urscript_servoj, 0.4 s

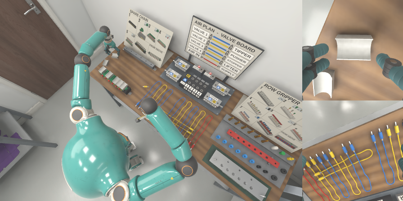R joints 126 39 -55 103 112 -109 8, 372 11 1088, 0 0 -100, 0 100 0, 126, tips 0 -75 146, 12 74 147, -12 74 147. L joints -56 124 39 40 -43 78 -81, 404 717 907, -3 1 -100, 72 -69 -3, 65, tips 0 42 146, 12 -40 146, -12 -41 146. Torso joints 405. Base. Camera 305 -184 1905, 14 34 -93, 86 -51 -6
servoj([2.2059, 0.6830, -0.9650, 1.7938, 1.9592, -1.8946, 0.1455]) # right
rq_move(0) # right
set_thumb([0.000, -0.075, 0.146]) # right
set_index([0.012, 0.074, 0.147]) # right
set_middle([-0.012, 0.074, 0.147]) # right
servoj([-0.9738, 2.1700, 0.6767, 0.7043, -0.7563, 1.3642, -1.4200]) # left
rq_move(123) # left
set_thumb([0.000, 0.042, 0.146]) # left
set_index([0.012, -0.040, 0.146]) # left
set_middle([-0.012, -0.041, 0.146]) # left
set_torso([0.405])
set_base([0.000, 0.000, 0.0000])

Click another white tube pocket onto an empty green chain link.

servoj([-0.9946, 2.1728, 0.6756, 0.7117, -0.7417, 1.3415, -1.4238]) # left
rq_move(124) # left
set_index([0.012, -0.041, 0.146]) # left
set_middle([-0.012, -0.040, 0.146]) # left
set_base([0.000, 0.000, -0.0001])
